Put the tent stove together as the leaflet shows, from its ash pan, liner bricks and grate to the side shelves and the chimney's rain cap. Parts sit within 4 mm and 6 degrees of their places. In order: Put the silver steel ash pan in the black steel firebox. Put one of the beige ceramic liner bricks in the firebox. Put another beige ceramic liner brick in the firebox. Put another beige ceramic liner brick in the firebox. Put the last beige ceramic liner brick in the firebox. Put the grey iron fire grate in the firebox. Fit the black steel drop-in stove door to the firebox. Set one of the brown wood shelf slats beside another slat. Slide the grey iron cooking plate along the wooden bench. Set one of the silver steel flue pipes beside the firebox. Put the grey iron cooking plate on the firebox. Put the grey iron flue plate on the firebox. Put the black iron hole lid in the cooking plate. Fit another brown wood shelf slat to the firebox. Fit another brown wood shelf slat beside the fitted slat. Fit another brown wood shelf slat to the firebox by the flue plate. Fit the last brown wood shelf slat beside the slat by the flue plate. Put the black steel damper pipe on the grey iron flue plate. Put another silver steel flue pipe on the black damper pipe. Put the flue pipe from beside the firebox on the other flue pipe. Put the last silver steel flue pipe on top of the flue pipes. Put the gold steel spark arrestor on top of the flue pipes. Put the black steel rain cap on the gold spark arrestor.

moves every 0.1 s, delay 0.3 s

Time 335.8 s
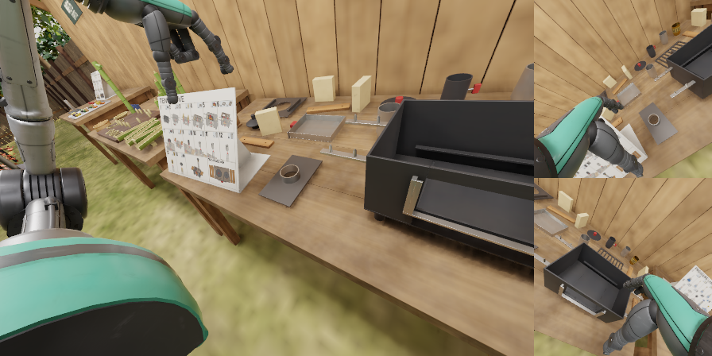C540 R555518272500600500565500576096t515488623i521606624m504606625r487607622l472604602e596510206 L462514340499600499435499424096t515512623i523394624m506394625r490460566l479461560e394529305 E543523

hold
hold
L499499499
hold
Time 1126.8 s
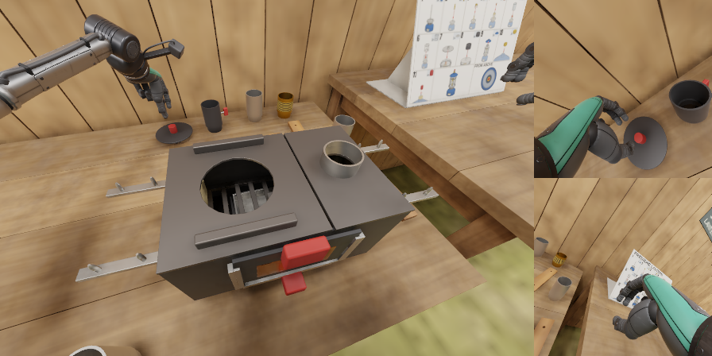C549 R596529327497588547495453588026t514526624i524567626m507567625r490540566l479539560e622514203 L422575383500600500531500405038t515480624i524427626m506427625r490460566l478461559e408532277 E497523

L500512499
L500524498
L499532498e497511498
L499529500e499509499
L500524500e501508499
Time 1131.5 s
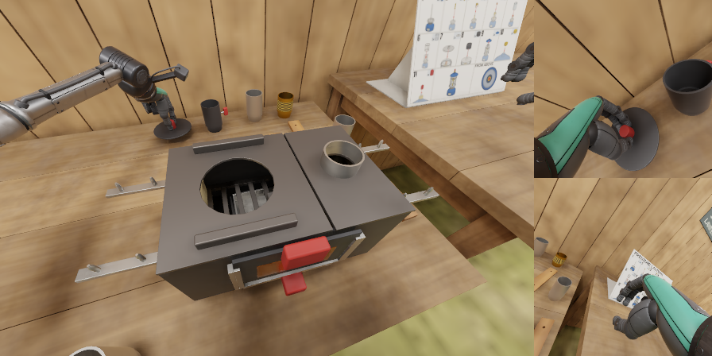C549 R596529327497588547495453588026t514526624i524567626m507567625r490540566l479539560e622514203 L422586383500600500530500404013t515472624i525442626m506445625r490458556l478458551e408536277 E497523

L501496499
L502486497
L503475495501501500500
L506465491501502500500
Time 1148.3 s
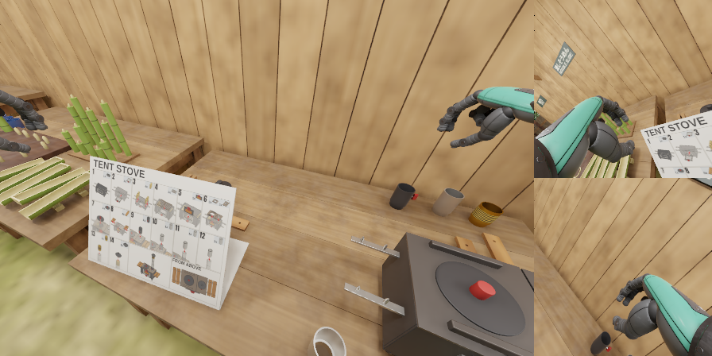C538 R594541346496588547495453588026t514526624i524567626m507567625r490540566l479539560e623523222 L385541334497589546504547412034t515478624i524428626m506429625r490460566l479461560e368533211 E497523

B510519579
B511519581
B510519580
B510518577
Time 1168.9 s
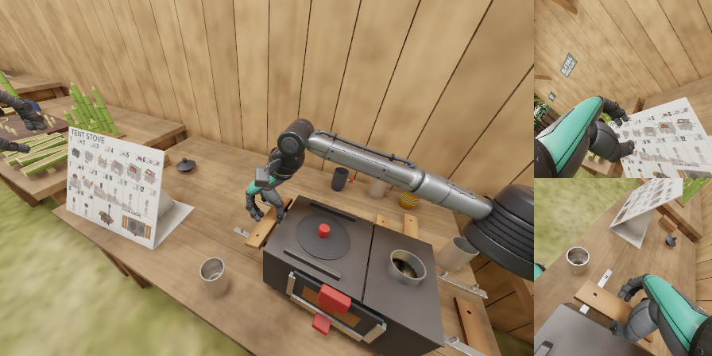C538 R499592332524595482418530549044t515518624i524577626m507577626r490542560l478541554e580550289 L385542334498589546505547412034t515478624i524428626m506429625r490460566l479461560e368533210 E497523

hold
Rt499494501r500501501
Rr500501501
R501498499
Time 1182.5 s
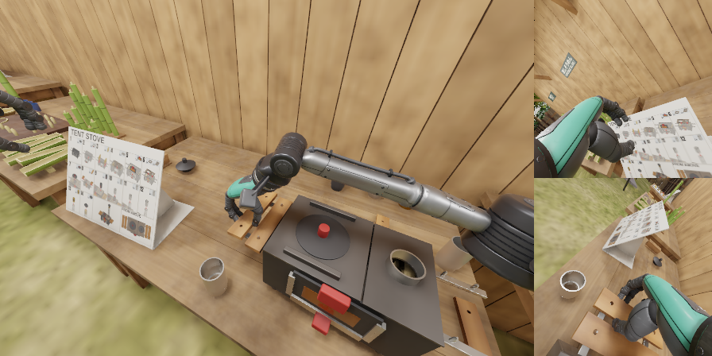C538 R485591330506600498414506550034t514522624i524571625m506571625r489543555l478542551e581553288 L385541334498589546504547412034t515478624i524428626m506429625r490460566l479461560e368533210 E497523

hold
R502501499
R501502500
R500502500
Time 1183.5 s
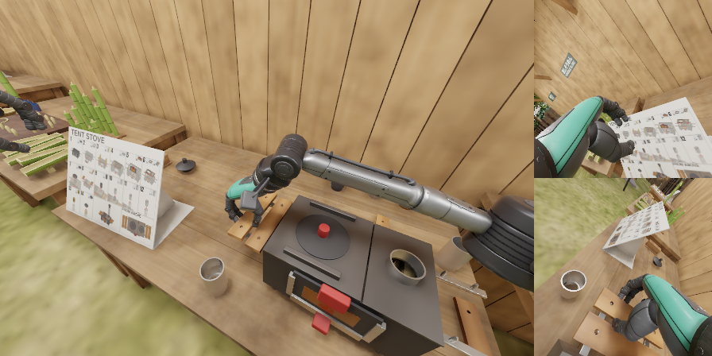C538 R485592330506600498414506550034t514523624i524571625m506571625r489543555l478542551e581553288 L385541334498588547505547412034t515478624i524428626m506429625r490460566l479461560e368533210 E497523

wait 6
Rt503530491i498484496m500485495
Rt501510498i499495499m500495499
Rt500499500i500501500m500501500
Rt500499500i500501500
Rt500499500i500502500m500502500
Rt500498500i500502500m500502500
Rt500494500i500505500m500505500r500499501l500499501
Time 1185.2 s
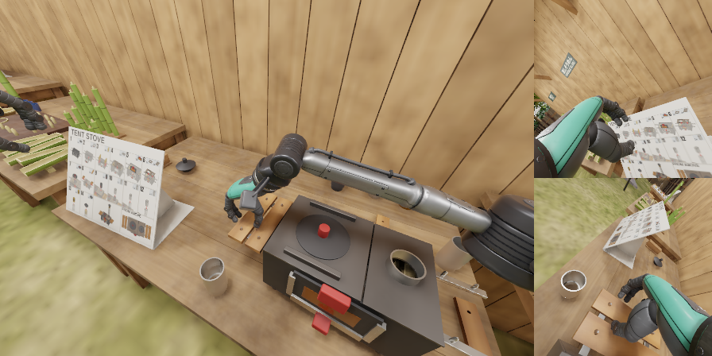C538 R485592330506600498413506550044t514517624i524576626m506577625r490543556l478541551e581553288 L385541334498588547504547412034t515478624i524428626m506429625r490460566l479461560e368533210 E497523

Rt500502500l501500502
Rt500503500r500499504l501500502
Rr500500502
Rr500500501
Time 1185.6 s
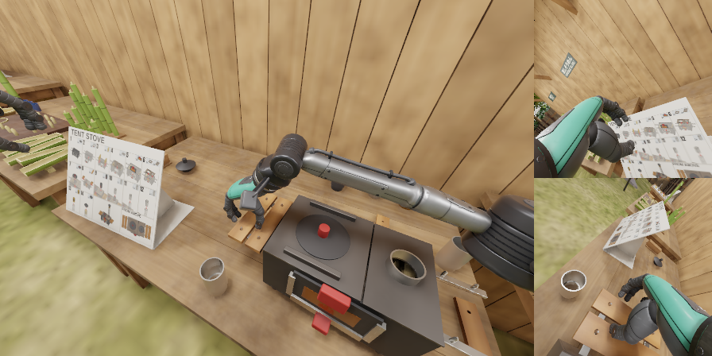C538 R485592330506600498413506550049t515514624i524577626m506578625r490541563l478539558e581553288 L385541334498588547504547412034t515478624i524428626m506429625r490460566l479461560e368533210 E497523

hold
R501497499
R501494499
R501487500
R500481500
R500474500
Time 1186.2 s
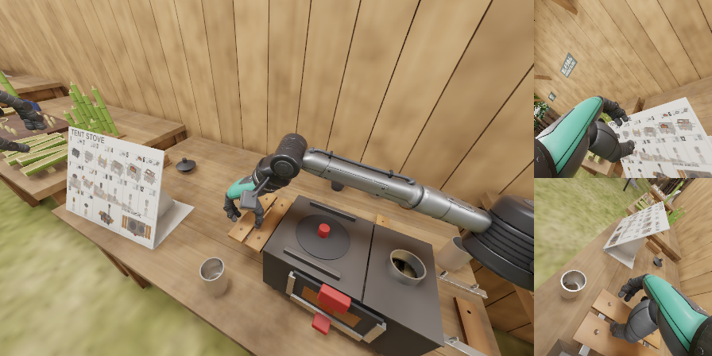C538 R485591330506600498413506550047t515516624i524577626m506578625r490541566l479540559e581553288 L385541334498588546504547412034t515478624i524428626m506429625r490460566l479461560e368533210 E497523

R500471500500501500500
R500474502500505500500
R499478505500511501500
R499478508500517501500
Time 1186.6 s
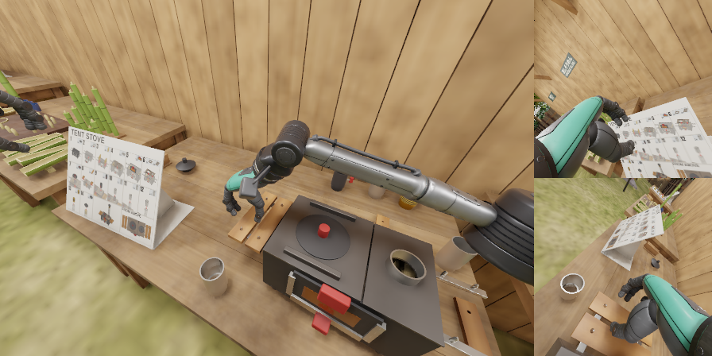C538 R485584330505600498413506550047t515516624i524577626m506578625r490541566l479540559e581551289 L385541334498588547504547412034t515478624i524428626m506429625r490460566l479461560e368533210 E497523

R498476511501520500500
R497479511501519500500
R498485509501515500500e492487504
R499493504500509500500
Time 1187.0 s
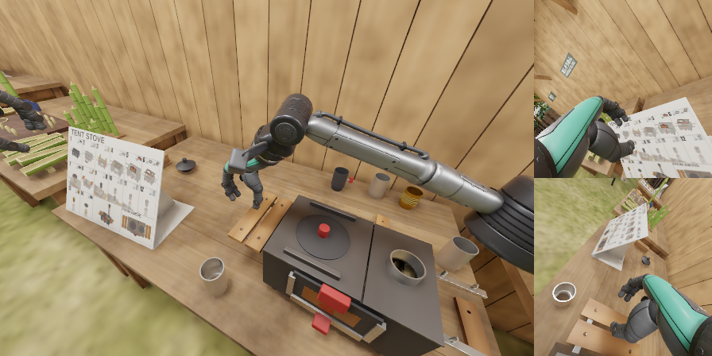C538 R485574332504600497421505561047t515516624i524577626m506578625r490541566l479540559e579546290 L385541334498588546504547412034t515478624i524428626m506429625r490460566l479461560e368533210 E497523

hold
hold
hold
R500499500
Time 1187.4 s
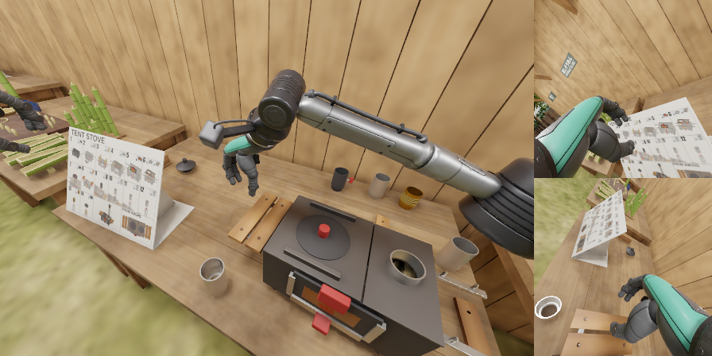C538 R484568335503600497436504577047t515516624i524577626m506578625r490541566l479540559e576542292 L385542334498588547505547412034t515478624i524428626m506429625r490460566l479461560e368533210 E497523

B500501496
B500502489
B499504480
B499506472
B499508464
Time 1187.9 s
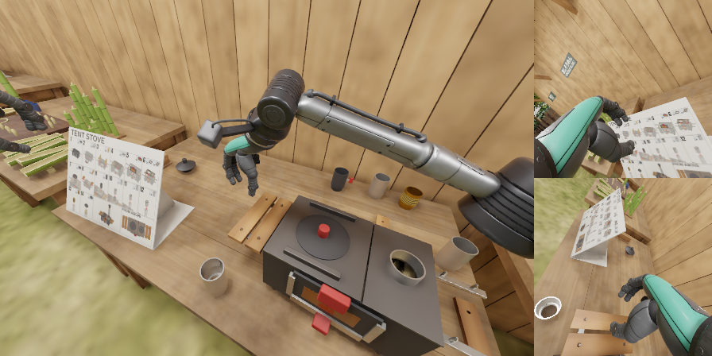C538 R484568335503600497436505577047t515516624i524577626m506578625r490541566l479540559e576542292 L385542334498588547504547412034t515478624i524428626m506429625r490460566l479461560e368533211 E497523

B499509457
B498511449
B499512442
B499514435
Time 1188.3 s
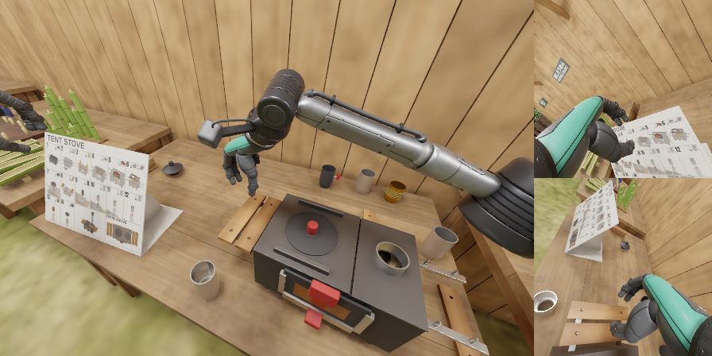C538 R484568335503600497436505577047t515516624i524577626m506578625r490541566l479540559e576542292 L385541334498588547504547412034t515478624i524428626m506429625r490460566l479461560e368533211 E497523

B499515430
B498516425
B498517421
B498518417
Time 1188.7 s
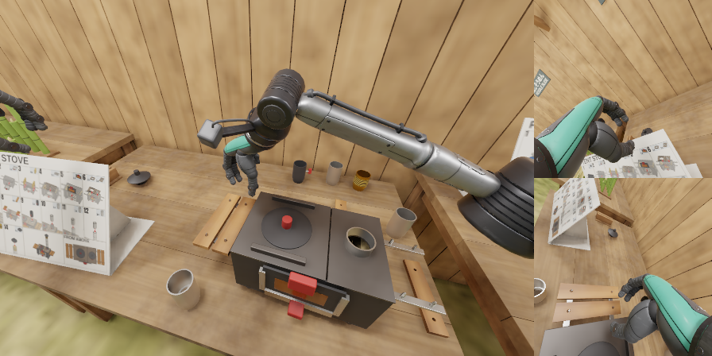C538 R484568335503600497436505577047t515516624i524577626m506578625r490541566l479540559e576542292 L385541334498588547504547412034t515478624i524428626m506429625r490460566l479461560e368533211 E497523

B498518415
B499518413
B499519412
B498519411
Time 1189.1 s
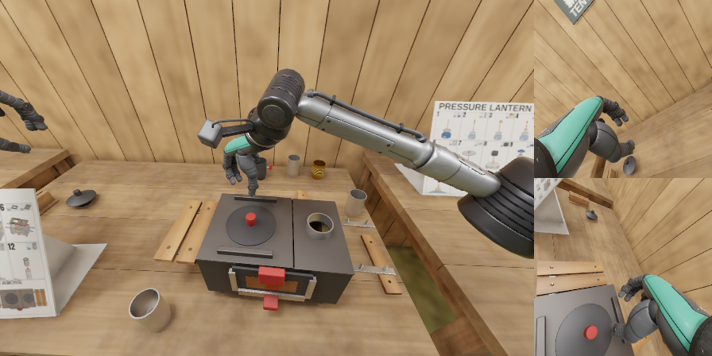C538 R484568335503600497436505577047t515516624i524577626m506578625r490541566l479540559e576542292 L385541334498588546504547412034t515478624i524428626m506429625r490460566l479461560e368533211 E497523

R500500500 B498519412
B498518413
B499518416
B498517419
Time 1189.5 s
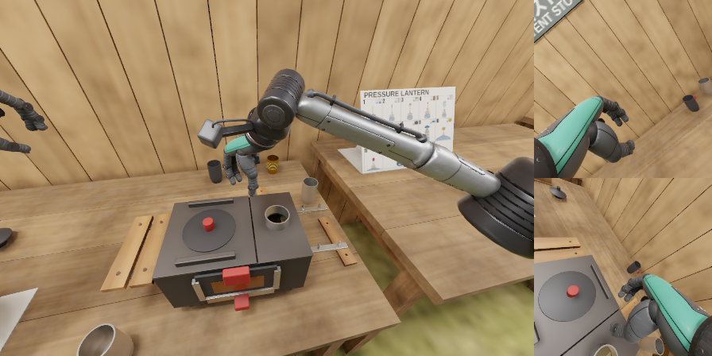C538 R484568335503600497436505577047t515516624i524577626m506578625r490541566l479540559e576542292 L385542334498589546504546412034t515478624i524428626m506429625r490460566l479461560e368533210 E497523

B499517423
B498516427
B499515432
B498513438
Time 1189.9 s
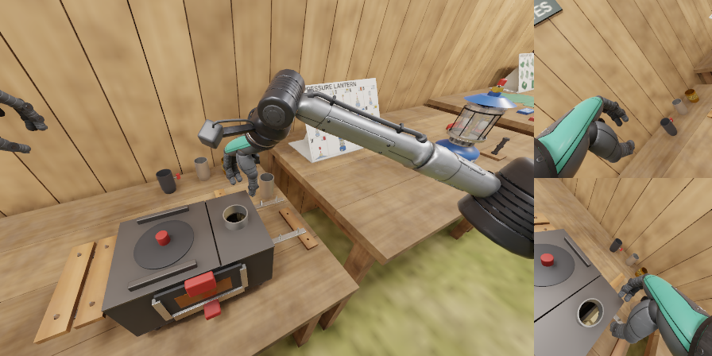C538 R484568335503600497436505577047t515516624i524577626m506578625r490541566l479540559e576542292 L385542334498589546504546412034t515478624i524428626m506429625r490460566l479461560e368533210 E497523

B499511445
B499510452
B499509459
B499507467
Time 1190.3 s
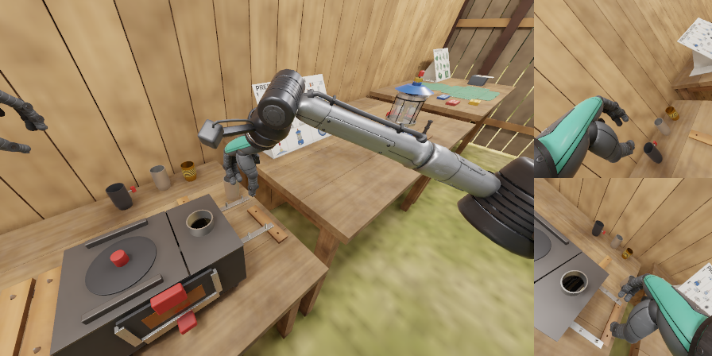C538 R484568335503600497436505577047t515516624i524577626m506578625r490541566l479540559e576542292 L385542334498589546505547412034t515478624i524428626m506429625r490460566l479461560e368533211 E497523

B499505475
B500503484
B500502492
hold
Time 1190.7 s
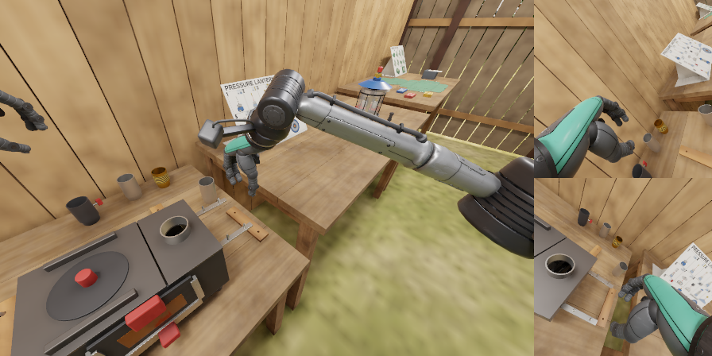C538 R484568335503600497436505577047t515516624i524577626m506578625r490541566l479540559e576542292 L385542334498589546505546412034t515478624i524428626m506429625r490460566l479461560e368533210 E497523

hold
hold
hold
hold
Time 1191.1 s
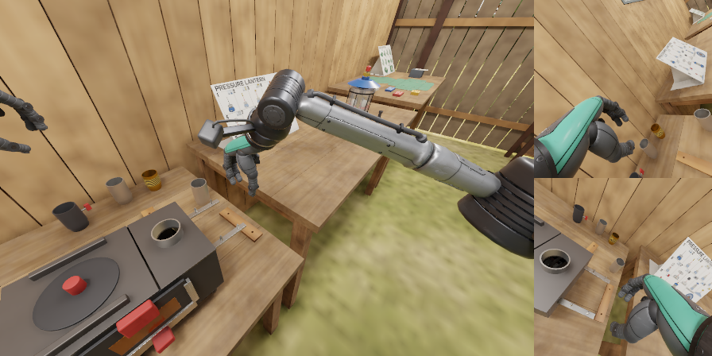C538 R484568335503600497436505577047t515516624i524577626m506578625r490541566l479540559e576542292 L385542334497589546504546412034t515478624i524428626m506429625r490460566l479461560e368533210 E497523

R499508504500507500500
R498517509501516500500
R496527513501524501500
R495532516501528501500
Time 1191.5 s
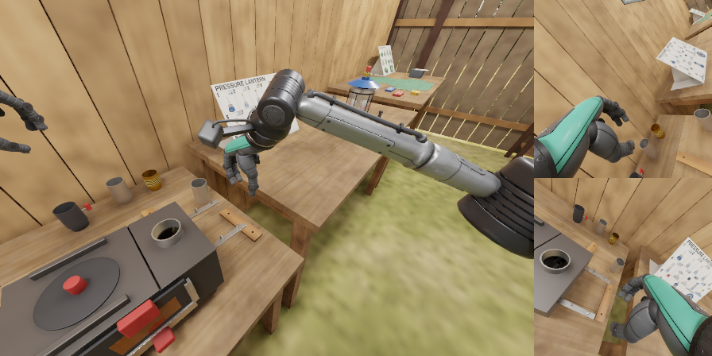C538 R484568335503600497437505577047t515516624i524577626m506578625r490541566l479540559e576542292 L385542334498588547504547412034t515478624i524428626m506429625r490460566l479461560e368533210 E497523

R495536518501531500500
R495536519502532500500
R494537519502533500500e469511504
R494537519502533500500e466511503
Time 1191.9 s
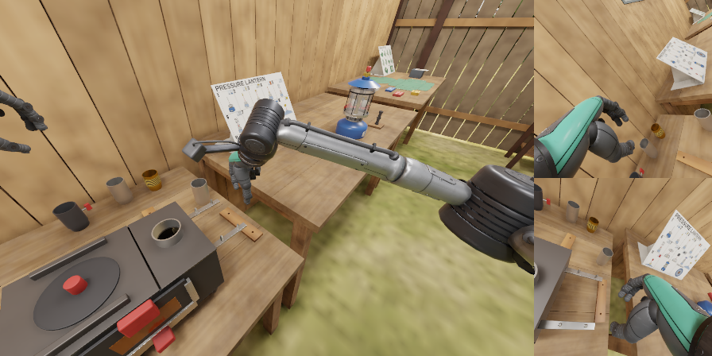C538 R483580341501600496467504594046t515516624i524577626m506577625r490541566l479540559e572545293 L385542334497589546505547412034t515478624i524428626m506429625r490460566l479461560e368533210 E497523

R495537518502533499500e462512501
R495537517503533499500e459514498
R495536516503533499500e456514495
R496536514502531499500e454512493
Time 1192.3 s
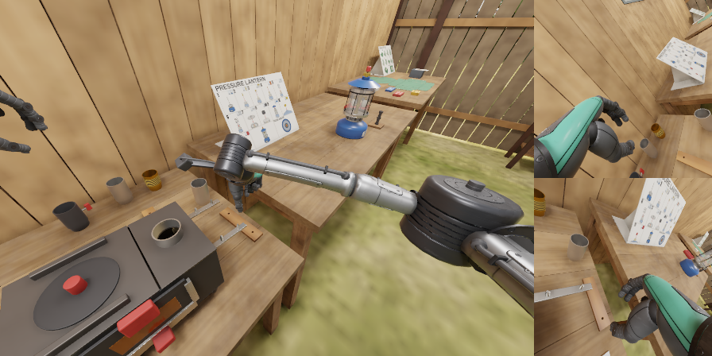C538 R480595349499600497512503599046t515516624i524577626m506577625r490541566l479540559e559550295 L385542334497589546505547412034t515478624i524428626m506429625r490460566l479461560e368533210 E497523

R497532510501526500500e459508493
R498524507501521500500e466501493
R499514503501512500500e480499496
hold
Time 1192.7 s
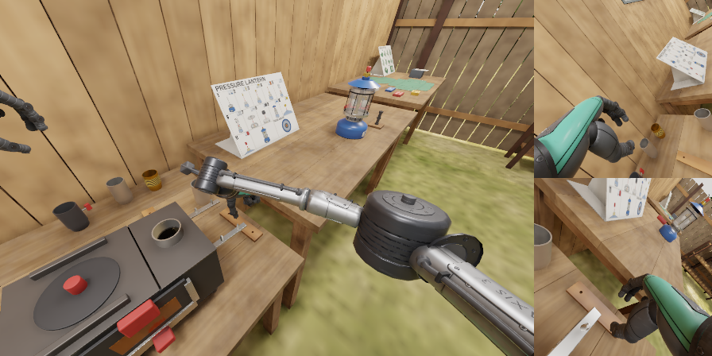C538 R479610356500600499554501584046t515516624i524577626m506577625r490541566l479540559e542556293 L385542334497589546505547412034t515478624i524428626m506429625r490460566l479461560e368533211 E497523

hold
hold
hold
hold
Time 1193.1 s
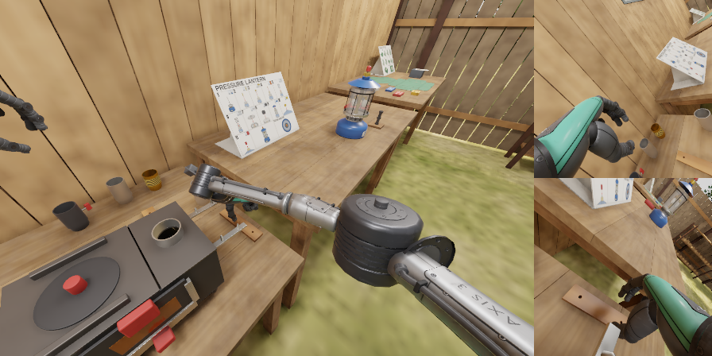C538 R478615357500600500566500575046t515516624i524577626m506577625r490541566l479540559e533556291 L385542334498589546505547412034t515478624i524428626m506429625r490460566l479461560e368533210 E497523

R499511501t500496500i500504500m500504500
R499523502
R499530501500500499500
R499529500
R500524500
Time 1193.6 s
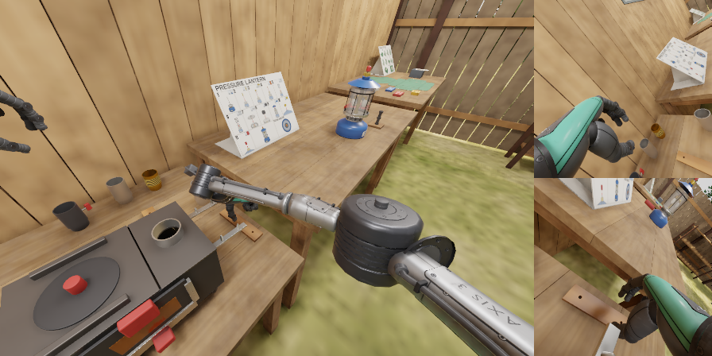C538 R478617357500600500566500575048t515516624i524578626m506578625r490541566l479540559e532556291 L385541334498588547504547412034t515478624i524428626m506429625r490460566l479461560e368533211 E497523

R500516500
R500508500
hold
hold
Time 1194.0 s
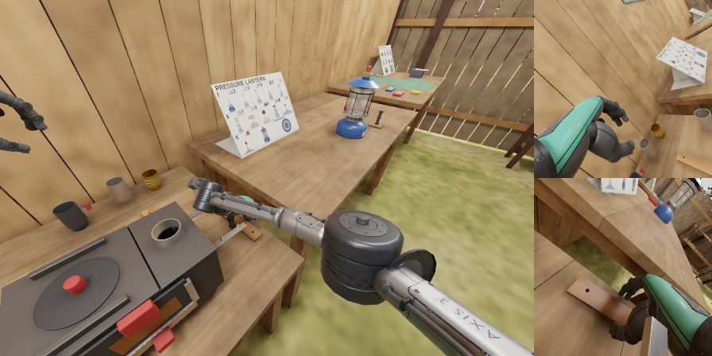C538 R478629357501600499566500575054t515512624i524581626m506581625r490541566l479540559e528561288 L385542334498589546505547412034t515478624i524428626m506429625r490460566l479461560e368533210 E497523

hold
Rt500506500i500495500m500495500
hold
Ri500495500m500495500
Rt500504500i500494500m500495500
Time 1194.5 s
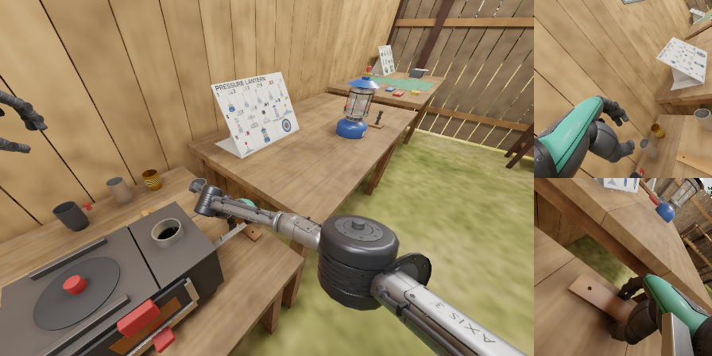C538 R478631357501600500566500575054t515512624i524581626m506581625r490541566l479540559e527562287 L385542334498588547504547412034t515478624i524428626m506429625r490460566l479461560e368533210 E497523

Rt500504500i500494500m500495500
Ri500494500m500495500
Rt500504500i500494500m500495500
Rt500499500i500499500m500495500
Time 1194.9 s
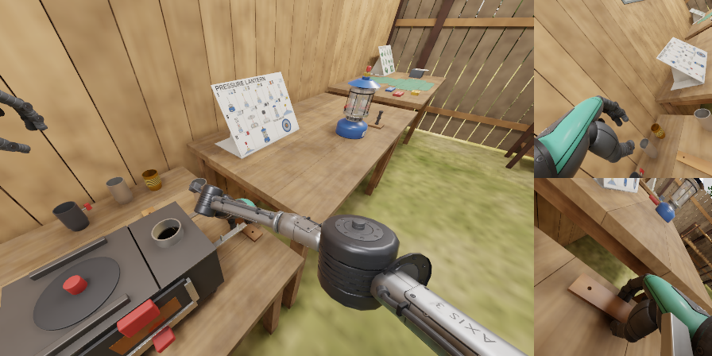C538 R478631357500600500566500575041t515518624i524574626m506574625r490541566l479540559e527562287 L385542334498588547504547412034t515478624i524428626m506429625r490460566l479461560e368533210 E497523

Rt500508499i499495499m500497499
Rt502524494i498488496m500491496r500500498l500500498
Rt504538487i498482494m499485493r500500497
Rt504540486i498481494m499483493l501500497
Rt504540486i498480494m499482493r500500497
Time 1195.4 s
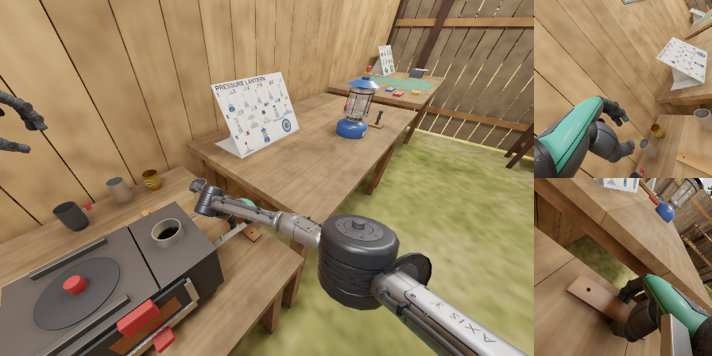C538 R478631357501600500566500575037t515518624i524570626m506570626r490541566l479540559e527562287 L385542334498588547504547412034t515478624i524428626m506429625r490460566l479461560e368533210 E497523

Ri497479494r500500497l501501498
Rt504539485l500500498
Rr500501497l500500498
R500499500
Rr500501497l500501498
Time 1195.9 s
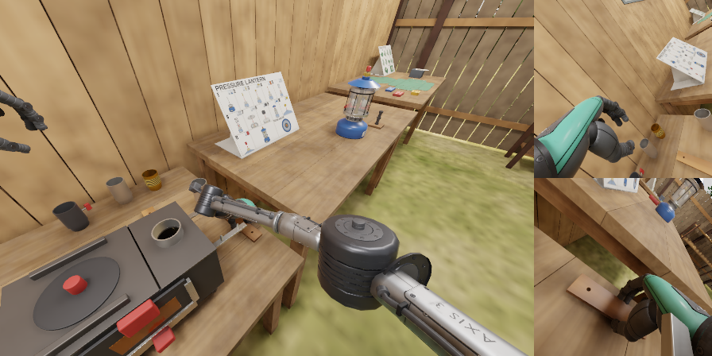C538 R478631357500600500566500575034t515521624i524569625m506569625r490540561l479540555e527562287 L385541334498588547504547412034t515478624i524428626m506429625r490460566l479461560e368533210 E497523

R500498500
R500495500
R500489500r500501498l500501498
R500483500
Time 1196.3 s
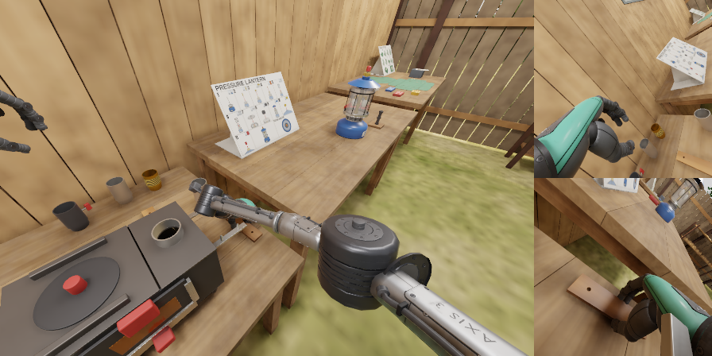C538 R478631357501600500566500575034t515521624i524570626m506570625r490541558l478540553e527562287 L385542334498589546504547412034t515478624i524428626m506429625r490460566l479461560e368533210 E497523

R500483499
hold
hold
R500500500
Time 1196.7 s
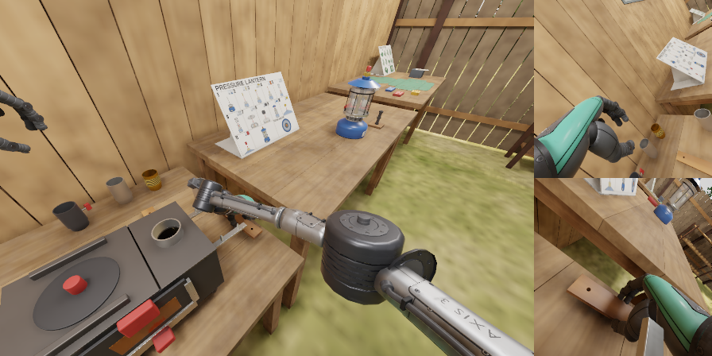C538 R478626357501600500566500575034t515521624i524570626m506570625r490542556l478542551e528561288 L385541334498588547504547412034t515478624i524428626m506429625r490460566l479461560e368533210 E497523

hold
R500492500
R501478500499501502500e507488506
R501463499498501503500e511482509
R500451498497501503500e512477510
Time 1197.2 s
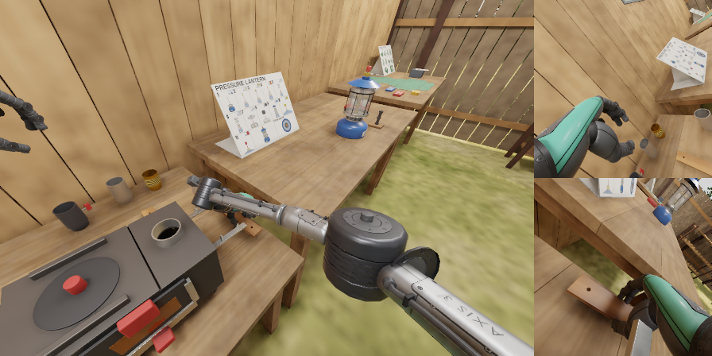C538 R478625357501600500566500575034t515521624i524570626m506570625r490542556l478542551e529560289 L385542334498589546505547412034t515478624i524428626m506429625r490460566l479461560e368533210 E497523

R497445493496501504500e512471511
R495440486495502505500e512461511
R490443475494502506500e511457508
R485451463493503507500e510460504
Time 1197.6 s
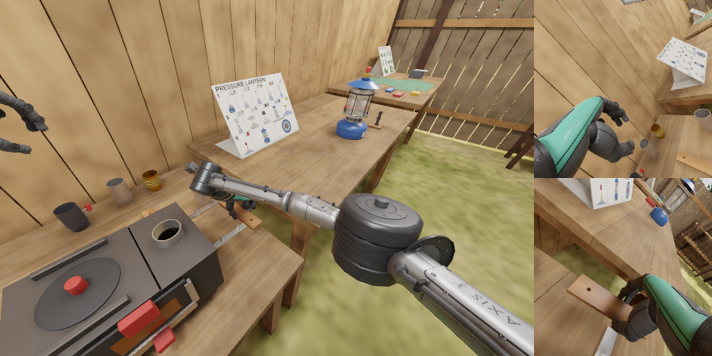C538 R477612357497600498566504575034t515521624i524570626m506570625r490542556l478542551e533554292 L385542334498588547504547412034t515478624i524428626m506429625r490460566l479461560e368533211 E497523

R482464455493503507500e506474502
R481476454493503507500e504483501
R483492460493502507500e502490501
R487507469494502505500e502500500
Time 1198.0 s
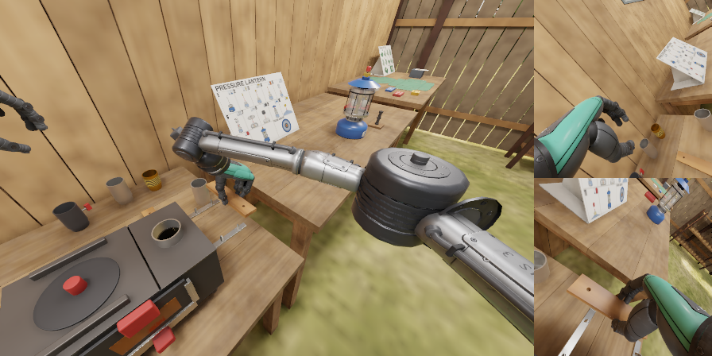C538 R473589347488599491568515572034t515521624i524570626m506570625r490542556l478542551e538538295 L385542334498588547504547412034t515478624i524428626m506429625r490460566l479461560e368533210 E497523

R493512480496501504500e500506501
R496508490
hold
R500500500499500500500
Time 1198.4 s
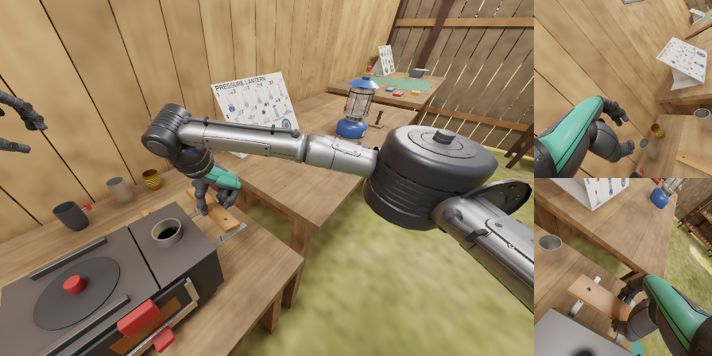C538 R466584331479596484568526568034t515521624i524570626m506570625r490542556l478542551e540534296 L385542334498589546505547412034t515478624i524428626m506429625r490460566l479461560e368533210 E497523

hold
hold
R500501500
R499503500
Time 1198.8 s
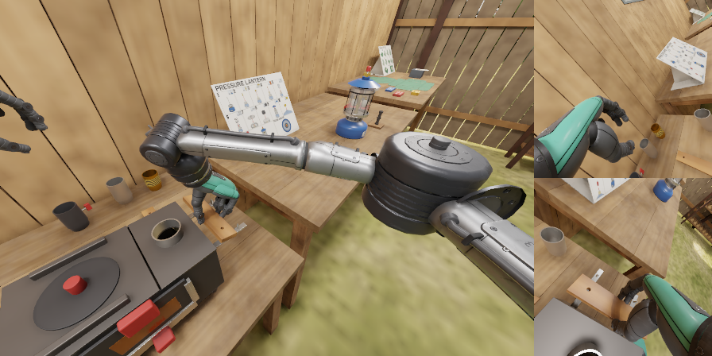C538 R465586328477596482568529568034t515521624i524570626m506570625r490542556l478542551e540535296 L385542334498589546504547412034t515478624i524428626m506429625r490460566l479461560e368533210 E497523

R499505500
R499505500
R499505500
R499505500499500500500
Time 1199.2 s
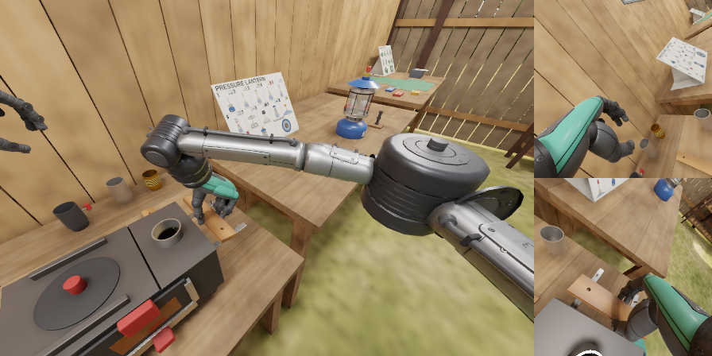C538 R465587328477596481568529567034t515521624i524570626m506570625r490542556l478542551e540536296 L385542334498588546504547412034t515478624i524428626m506429625r490460566l479461560e368533210 E497523

R499506500
R500505500
R501503501
hold
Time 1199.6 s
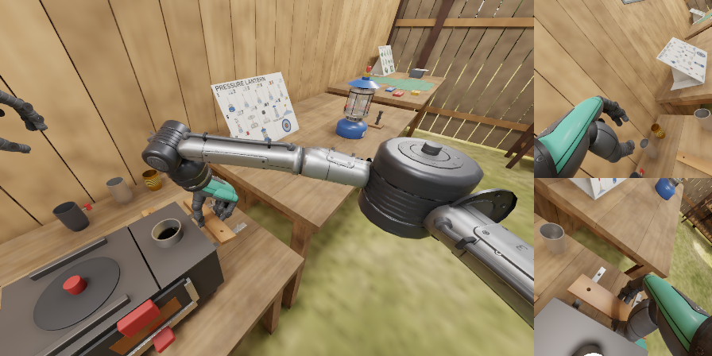C538 R464590329477595481568530567034t515521624i524570626m506570625r490542556l478542551e539537296 L385542334498588547505547412034t515478624i524428626m506429625r490460566l479461560e368533210 E497523

R500500501
R499500501
R498500500
R498501499
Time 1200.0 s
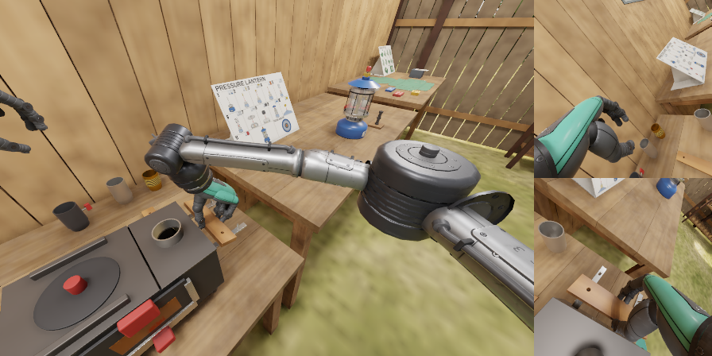C538 R464591329477595480568530567034t515521624i524570626m506570625r490542556l478542551e539538296 L385542334498588547505547412034t515478624i524428626m506429625r490460566l479461560e368533211 E497523

R499501498
hold
R501500498
R502500498
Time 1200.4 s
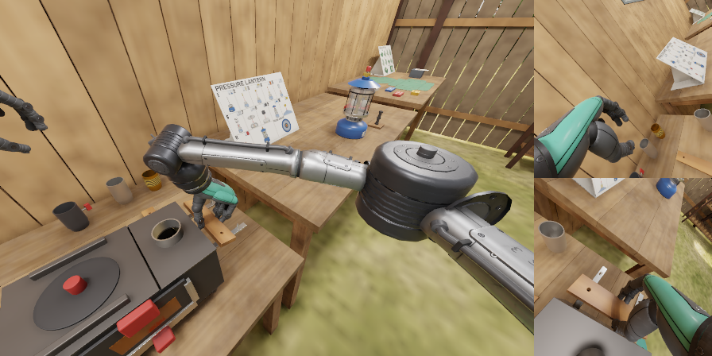C538 R464591329477595481568530567034t515521624i523570626m506570625r490542556l478542551e538538295 L385542334498588547504547412034t515478624i524428626m506429625r490460566l479461560e368533210 E497523

R503500499
R502500501
R502501502
R501501502
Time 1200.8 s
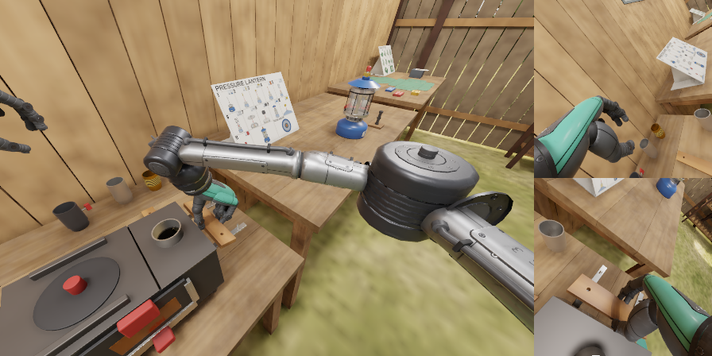C538 R464592328477595481568530567034t515521624i524570626m506570625r490542556l478542551e539538295 L385542334498589546504547412034t515478624i524428626m506429625r490460566l479461560e368533210 E497523

R500502501
hold
R500502500
hold
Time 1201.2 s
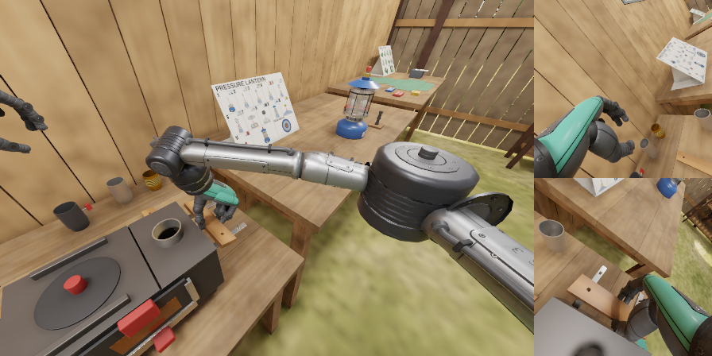C538 R464592329477595480568530567034t515521624i524569626m506569625r490542556l478542551e539538296 L385542334498588547505547412034t515478624i524428626m506429625r490460566l479461560e368533211 E497523

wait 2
Rt502521495i499489497m500491497
Rt500501500i500499500m500499500
Rt500499500i500501500m500501500
Rt500499500i500502500m500502500
Rt500499500i500503500m500503500
